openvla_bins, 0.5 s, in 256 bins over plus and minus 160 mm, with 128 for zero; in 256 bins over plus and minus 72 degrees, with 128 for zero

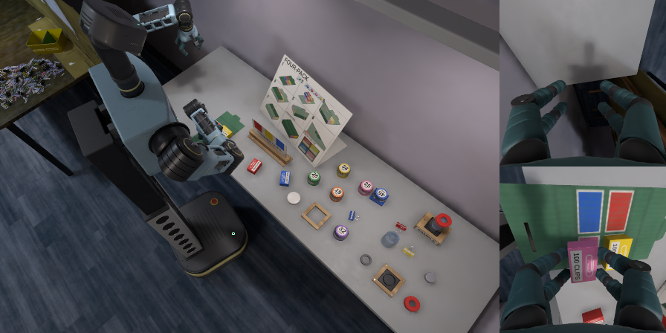R -169 -139 1454, 25 41 88, 70 -70 12, 35, tips 19 -26 130, 19 26 130, -19 27 131, -19 -25 131. L -273 -547 1434, -6 28 96, -85 49 -20, 47, tips 19 32 131, 19 -32 131, -19 -32 131, -19 32 131. Base. Camera 1233, -8 -48 -87

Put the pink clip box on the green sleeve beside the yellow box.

129 132 136 128 128 128 85 128 119 130 128 141 132 128 140 130 128 116 131 128 128 128 128 128 128 109 128 128 128 128 128 128 128 128 128 128 128 128 128 128 128
